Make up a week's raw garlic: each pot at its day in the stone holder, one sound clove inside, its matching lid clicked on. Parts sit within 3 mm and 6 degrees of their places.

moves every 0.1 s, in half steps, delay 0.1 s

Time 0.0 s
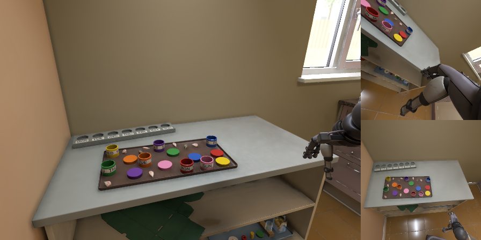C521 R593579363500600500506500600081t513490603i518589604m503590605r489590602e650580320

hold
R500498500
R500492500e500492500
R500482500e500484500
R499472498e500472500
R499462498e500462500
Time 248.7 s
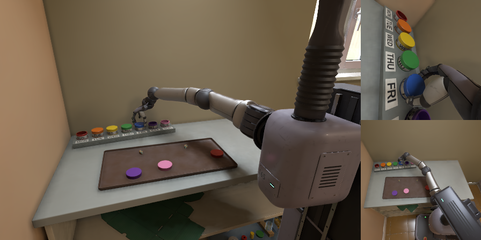C521 R446604506500600500412500547052t513507604i520572605m505571605r491536547e529556454

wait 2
Rt500509500i500496500m500495500
R500498497t500503500i500499500m500498500
Rt500499500i500501500m500501500
R500496497t500498500i500502500m500502500
R502486496t500497500i500504500m500504500
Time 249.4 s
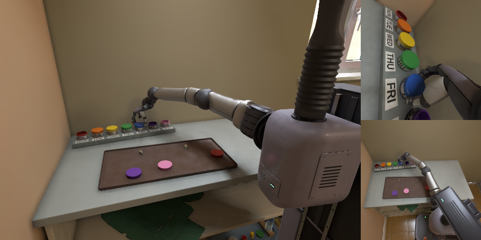C521 R446604506500600500412500547055t513505604i520573605m505572605r491536547e529556454

R502470496t500496500i500505500m500505500
R503450487t500495500m500505500r500499504
R504436473m500504500
R507442440500496500500t500498500i500501500r500499504
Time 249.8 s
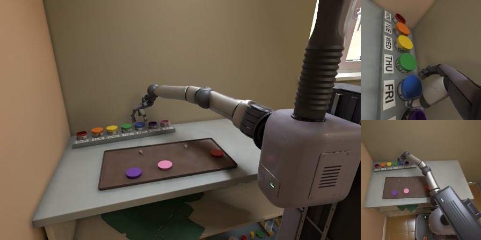C521 R446599505500600499412500547064t513501604i520578605m505577605r491536549e529555454

R512456407500494500500i500501500r500499504
R516474378501490502500r500499504
R518486364501490502500
R517494357500488500500r501499502
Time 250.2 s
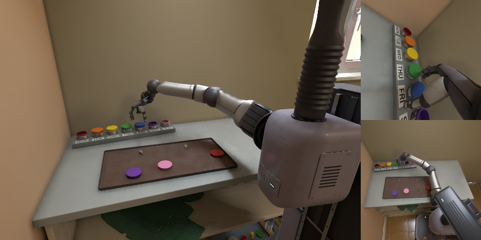C521 R448593490500600500410500544067t513499604i520579606m505579605r491534554e539555459

R516498355500488500500
R516498355499488498500
R516498355500490500500
R516498355499490498500
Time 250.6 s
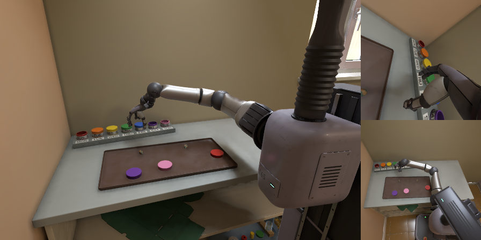C521 R450592467500600500407500538067t513499604i520579605m505579605r492533555e547560461

R514500356500490500500
R514500356499488498500
R516500358499488498500
R517498357499488498500
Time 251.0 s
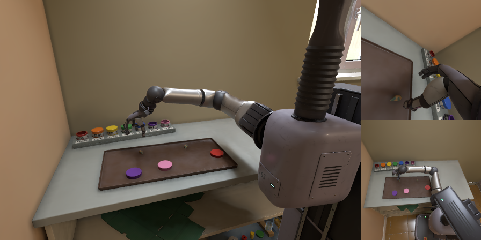C521 R453592444500600500405500532067t513499604i520579605m505579605r492533555e546560461

R516500358500488500500
R517510360498490501500
R515524366498490501500
R512548395e455486483
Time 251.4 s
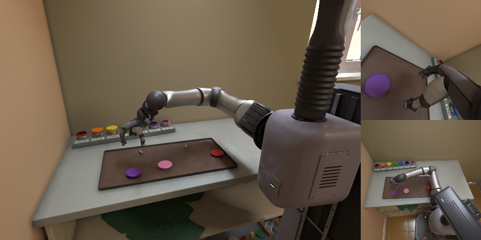C521 R455593420500600500404499527067t513499604i520579605m505579605r492533555e541556459

R509564426499494498500e466496487
R505566459e477506491
R504552479
R501530492
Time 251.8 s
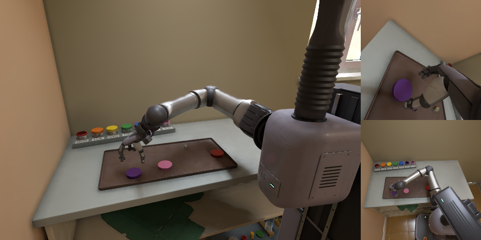C521 R457602409500600500403500524067t513499604i520579605m505579605r492533555e534554457

hold
R500504497
hold
hold
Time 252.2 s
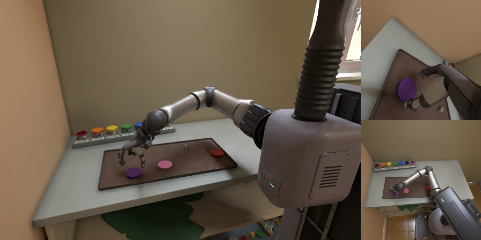C521 R457606408500600500403500524067t513499604i520579605m505579605r492533555e533554456

R502498499
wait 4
R500498500
hold
hold
R499500498
hold
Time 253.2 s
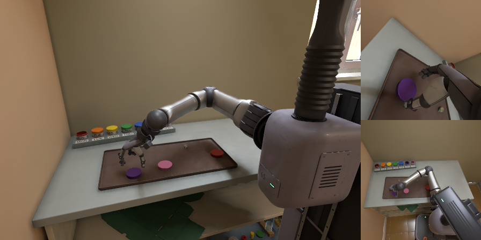C521 R457606408500600500403500523067t513499604i520579605m505579605r492533555e533554456

hold
hold
R500516497501498502500
R500534497
R500546497
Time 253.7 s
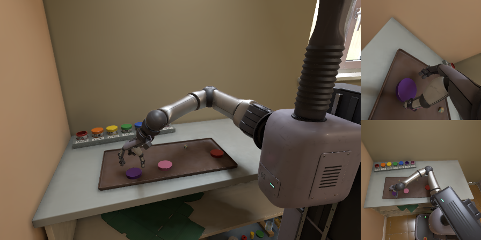C521 R456606408500600500403500523067t513499604i520579605m505579605r492533555e533554456

R502544499
R502530499
hold
hold
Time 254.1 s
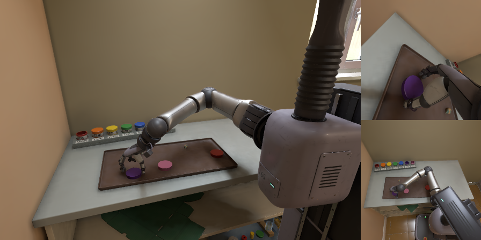C521 R456614408500600500403500523067t513499604i520579605m505579605r492533555e532555456

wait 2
R500500497t500506500i500496500m500495500
hold
Rt500506500i500496500m500495500
Rt500505500i500496500m500495500
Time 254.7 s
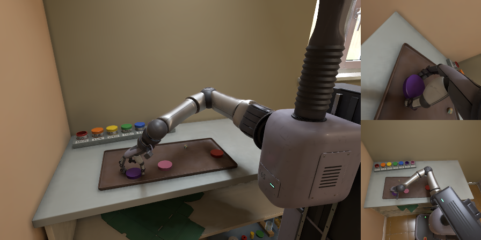C521 R456614408500600500403500523060t513503604i520576605m505575605r492533555e532555456

Rt500505500i500496500m500495500
Rt500501500i500496500m500498500
Rt500503500i499500500
Rt500508500i500498500m500497499r500501499
Rt500513500i500497500m500495499r500500498
R502498499i500495500m500494499r500500497
R502486499t500512499i499494500m500493499
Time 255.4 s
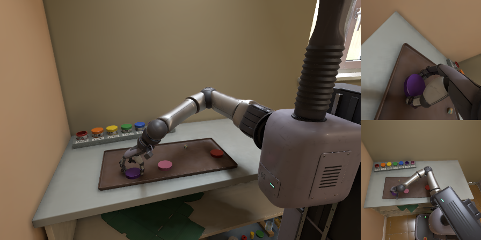C521 R456614408500600500403500523053t513507604i520573605m505572605r492534554e532555456

R502472499r500500498
R500450500r500500498
R501432504t501512499r500500498
R501414517500502500500
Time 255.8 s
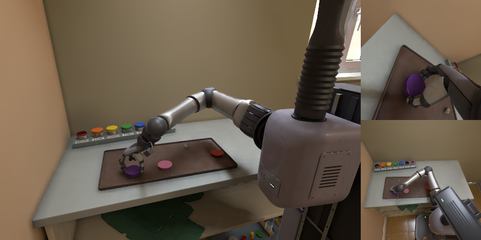C521 R456611408499600500403499523053t512507604i520573605m505572605r492534552e533555456

R503406539502506499500i500494500r500500498
R506420570502512499500
R507442600500516500500
R509468622500518500500r499501498
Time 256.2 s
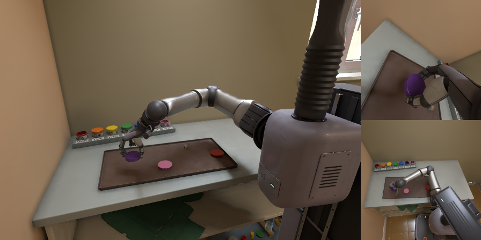C521 R457597413500600500403499525052t513507604i520572605m505572605r492534549e537554458

R510486632500518500500
R509496635502518499500
R508498633500520500500
R508498633500520500500r500501499
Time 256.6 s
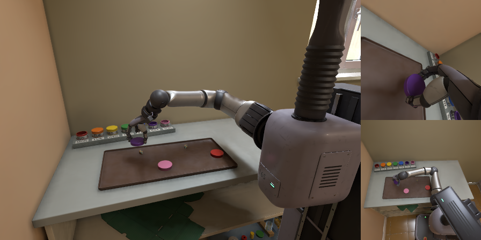C521 R458593434500600500406500535052t513507604i520572605m505572605r491535547e547560461

R508498633500520500500
R509500635503520500500
R509500635503520500500
R509500635503520500500
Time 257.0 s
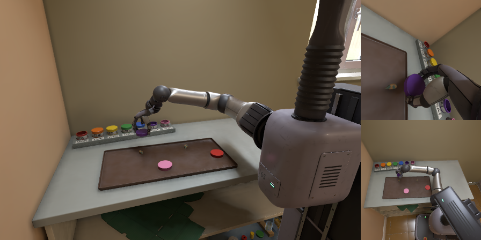C521 R459593457500600500411500545052t513507604i520572605m505572605r491536547e553564462

R508498633500520500500
R509498635500520500500
R509498635500520500500
R508498633503520500500
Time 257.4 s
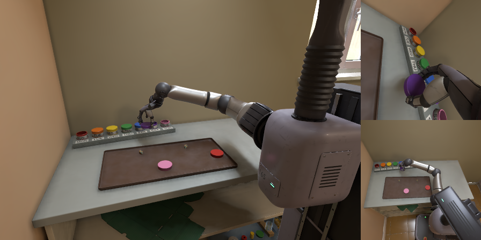C521 R461593480500600500417500555052t513507604i520572605m505572605r491536547e554565462

R508498630503520500500
R507498616503518500500
R507498600503514500500
R505498576501512502500
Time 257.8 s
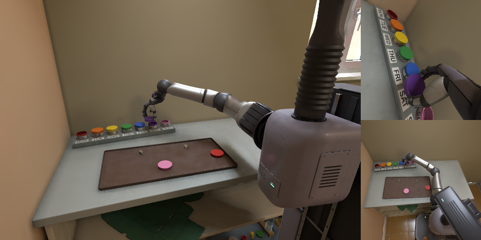C521 R462593499500600500422500563052t513507604i520572605m505572605r491536547e550562462

R503498552
R502498527
R502498512502502499500
R501498502
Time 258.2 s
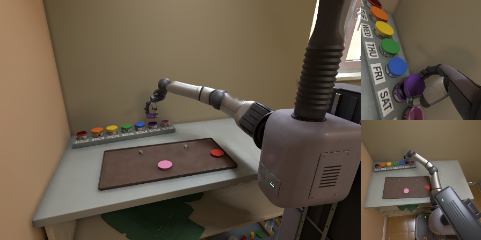C521 R462593512499600500427500568052t513507604i520572605m505572605r491536547e545559461

hold
hold
hold
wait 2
R502514496
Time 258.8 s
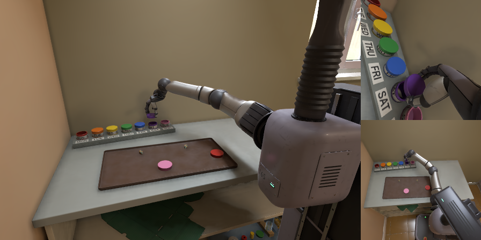C521 R462593513500600500427500568052t513507604i520572605m505572605r491536547e545558461

R503530495
R506544495
R505546496498500501500
R503536495
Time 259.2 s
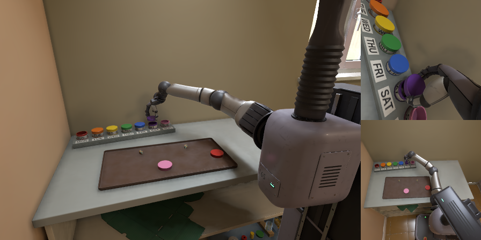C521 R463598512500600500427500568052t513507604i520572605m505572605r491536547e546559461

R502526496
R500518497
R502514499
R502510499
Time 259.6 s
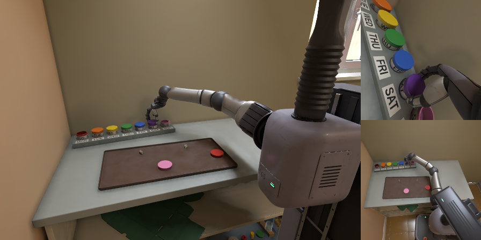C521 R463603512500600500427500568052t513507604i520572605m505572605r491536547e547560461

hold
R500500497
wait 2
Rt500506500i499497500m500497500
R500496497t500501500i500500501m500499500
Rt500498500i500502500m500502500
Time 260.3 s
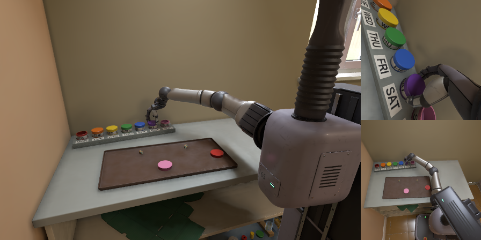C521 R463604512500600500427500568053t513507604i520573605m505572605r491536547e547561461

R500494497t500497500i500503500m500503500
R502484499t500496500i500504500m500504500
R502468496t500494500i500505500m500505500r500499502
R501450486500498500500i500503500r500499504
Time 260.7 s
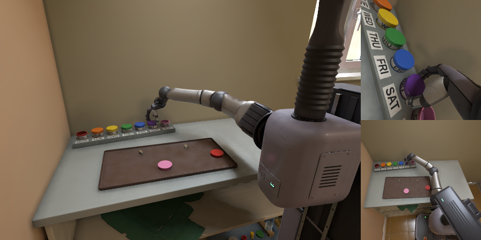C521 R463604512500600500427500568057t513505604i520575606m505575605r491536547e547561461

R500438469500496500500t500497500m500502500r500498505
R500446433500492500500r500499505
R497460399500488500500r500500505
R497478370500484500500
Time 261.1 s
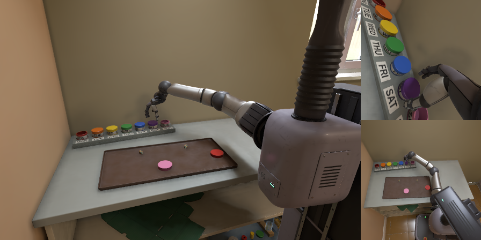C521 R463595508500600500426500567067t513500604i520579606m505579605r491534552e549561461

R497488358500482500500
R498496352500482500500
R498498352500482500500
R498500352500482500500
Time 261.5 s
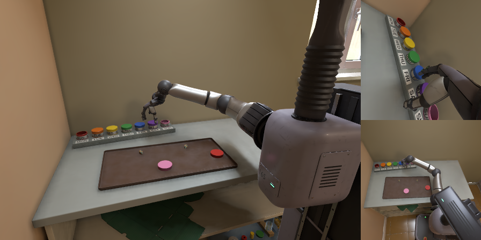C521 R463592489499600500421499561067t513500604i520579606m505579605r491534555e555565462

R496500350499480498500
R496500350499480498500
R496500350499480498500
R498500352499482498500
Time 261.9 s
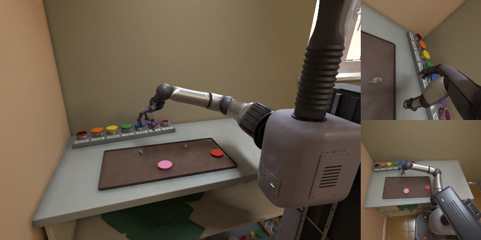C521 R462592462500600500414499551067t513500604i520579606m505579605r491534555e555566462

R498498352500482500500
R498498352500482500500
R497500355500482500500
R496500366497482500500
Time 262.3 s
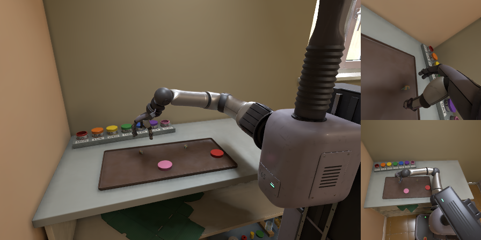C521 R462592438500600501409499542067t513500604i520579606m505579605r491534555e550562462

R499500382497484500500
R498498409497488500500
R499498436500492500500
R499498464
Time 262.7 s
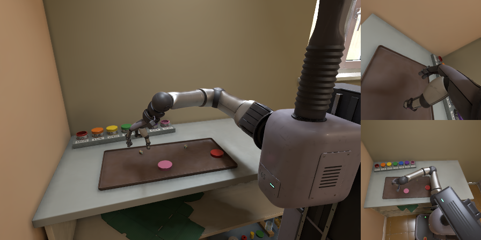C521 R461593419500600500406500534067t513500604i520579606m505579605r491534555e541556459

R500498482
hold
hold
hold
